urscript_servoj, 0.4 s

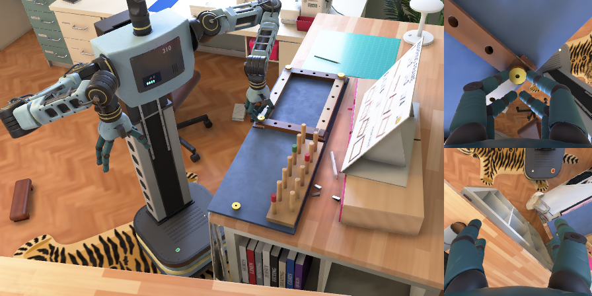R joints 115 69 -86 110 109 -111 -45, 401 -301 1218, 0 0 -100, 0 100 0, 112, tips 19 -66 131, 19 66 131, -19 66 131, -19 -66 131. L joints 41 85 -59 141 -106 82 -56, 308 278 970, 0 1 -100, -36 -93 -1, 23, tips 19 19 131, 19 -20 131, -19 -9 128, -19 9 128. Torso joints 768. Base. Camera 1314 -574 2049, -61 40 -69, 62 78 -9
servoj([1.9990, 1.2001, -1.5083, 1.9267, 1.8937, -1.9434, -0.7775]) # right
rq_move(0) # right
set_thumb([0.019, -0.066, 0.131]) # right
set_index([0.019, 0.066, 0.131]) # right
set_middle([-0.019, 0.066, 0.131]) # right
set_ring([-0.019, -0.066, 0.131]) # right
servoj([0.7212, 1.4909, -1.0236, 2.4542, -1.8522, 1.4314, -0.9736]) # left
rq_move(203) # left
set_thumb([0.019, 0.019, 0.131]) # left
set_index([0.019, -0.020, 0.131]) # left
set_middle([-0.019, -0.009, 0.128]) # left
set_ring([-0.019, 0.009, 0.128]) # left
set_torso([0.768])
set_base([0.000, 0.000, 0.0000])

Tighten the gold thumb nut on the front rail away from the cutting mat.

servoj([0.7200, 1.4899, -1.0039, 2.3821, -1.8238, 1.4179, -2.1948]) # left
rq_move(236) # left
set_thumb([0.019, 0.016, 0.130]) # left
set_index([0.019, -0.015, 0.130]) # left
set_middle([-0.019, -0.015, 0.130]) # left
set_ring([-0.019, 0.015, 0.130]) # left
